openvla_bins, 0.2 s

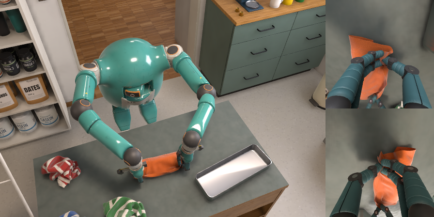R -107 312 1335, 5 52 85, -32 -80 50, 0, tips 0 -3 144, 12 10 143, -12 7 148. L 92 261 1378, -12 57 81, 32 79 -52, 0, tips 0 13 143, 12 1 145, -12 1 143. Base. Camera 2101, -1 -66 -76

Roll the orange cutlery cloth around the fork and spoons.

128 128 128 127 128 128 0 128 125 130 128 129 128 128 131 129 128 128 128 128 128 128 0 128 129 129 128 125 129 128 126 129 128 128 128
